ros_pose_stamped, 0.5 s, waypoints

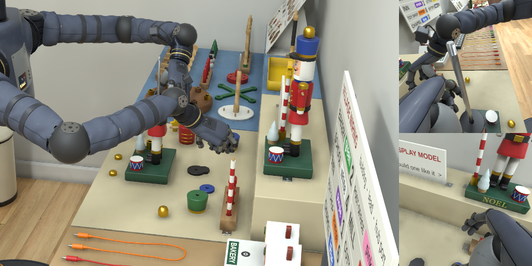R 671 -78 142, 3 47 -88, 100 -7 0, 59, tips 15 9 124, 23 83 125, 6 83 126, -10 40 66, -21 39 59. L 505 24 213, -42 -17 -89, -37 93 -1, 46, tips 16 -5 125, 15 -89 125, 6 -44 74, -10 -40 66, -21 -39 60. Base. Camera 668 -1728 953, -2 90 -42, 100 5 5
right_pose: {position: {x: 0.6712, y: -0.0780, z: 0.1425}, orientation: {x: -0.710, y: -0.661, z: -0.176, w: 0.166}}
right_gripper: {position: 0.0592}
right_thumb: {thumb_x: 0.0152, thumb_y: 0.0093, thumb_z: 0.1243}
right_index: {index_x: 0.0234, index_y: 0.0835, index_z: 0.1255}
right_middle: {middle_x: 0.0060, middle_y: 0.0835, middle_z: 0.1255}
right_ring: {ring_x: -0.0097, ring_y: 0.0404, ring_z: 0.0657}
right_little: {little_x: -0.0214, little_y: 0.0387, little_z: 0.0594}
left_pose: {position: {x: 0.5055, y: 0.0245, z: 0.2132}, orientation: {x: 0.183, y: -0.955, z: 0.047, w: 0.229}}
left_gripper: {position: 0.0464}
left_thumb: {thumb_x: 0.0155, thumb_y: -0.0048, thumb_z: 0.1245}
left_index: {index_x: 0.0150, index_y: -0.0887, index_z: 0.1252}
left_middle: {middle_x: 0.0064, middle_y: -0.0436, middle_z: 0.0744}
left_ring: {ring_x: -0.0099, ring_y: -0.0398, ring_z: 0.0659}
left_little: {little_x: -0.0210, little_y: -0.0394, little_z: 0.0596}
base: {forward: 0.0000, left: 0.0000, turn_left: 0.000}

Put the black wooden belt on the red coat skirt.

right_pose: {position: {x: 0.6710, y: -0.0782, z: 0.1430}, orientation: {x: -0.710, y: -0.662, z: -0.176, w: 0.166}}
right_gripper: {position: 0.0596}
right_thumb: {thumb_x: 0.0153, thumb_y: 0.0089, thumb_z: 0.1243}
right_index: {index_x: 0.0234, index_y: 0.0837, index_z: 0.1255}
right_middle: {middle_x: 0.0060, middle_y: 0.0836, middle_z: 0.1256}
right_ring: {ring_x: -0.0097, ring_y: 0.0404, ring_z: 0.0659}
right_little: {little_x: -0.0205, little_y: 0.0387, little_z: 0.0587}
left_pose: {position: {x: 0.5052, y: 0.0242, z: 0.2126}, orientation: {x: 0.169, y: -0.957, z: 0.044, w: 0.230}}
left_gripper: {position: 0.0461}
left_thumb: {thumb_x: 0.0155, thumb_y: -0.0049, thumb_z: 0.1245}
left_index: {index_x: 0.0150, index_y: -0.0889, index_z: 0.1252}
left_middle: {middle_x: 0.0064, middle_y: -0.0436, middle_z: 0.0745}
left_ring: {ring_x: -0.0099, ring_y: -0.0397, ring_z: 0.0658}
left_little: {little_x: -0.0207, little_y: -0.0394, little_z: 0.0597}
